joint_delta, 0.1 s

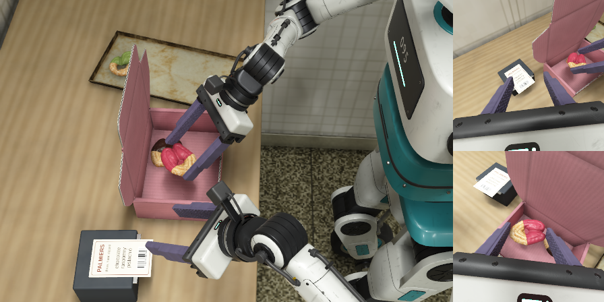R joints 46 17 -57 112 22 -86 -138, 527 14 121, 61 28 -74, 41 -91 0, 84. L joints 43 66 -39 122 64 -56 18, 537 218 207, 65 -40 -64, -52 -85 0, 70. Torso joints 387. Base. Camera 443 661 1094, -1 -56 -83, -100 1 0

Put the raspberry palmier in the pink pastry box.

R481507485470482547499497 B500500500
